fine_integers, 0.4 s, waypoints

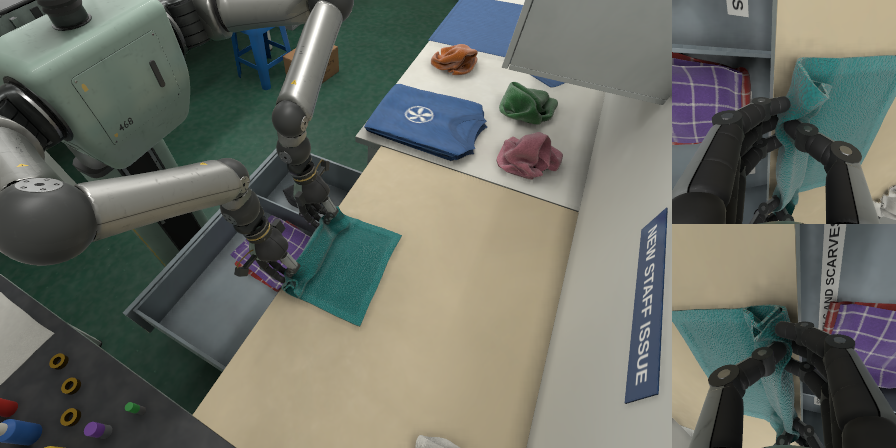R 495 -68 823, 28 3 -96, -96 1 -28, 2, tips 0 -7 142, 23 1 142, 0 13 147, -23 5 145. L 492 111 822, 26 -2 -96, 96 1 26, 4, tips 0 9 142, 23 -3 144, 0 -12 147, -23 -6 145. Base. Camera 832 -357 1592, -32 49 -81, 87 49 -4
49467,-6837,82348,-20501,20584,-2685,213,0,-658,14158,2303,93,14247,0,1325,14663,-2303,452,14498,49205,11055,82214,20677,20764,2606,352,0,898,14222,2303,-331,14411,0,-1224,14673,-2303,-589,14469,0,0,0

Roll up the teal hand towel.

50288,-6899,82666,-21479,21564,-830,0,0,865,13281,2303,-71,14152,0,-105,14094,-2303,-341,14139,49980,11182,82523,21612,21703,828,0,0,-732,13364,2303,189,14178,0,282,14064,-2303,219,14062,-4,0,-1
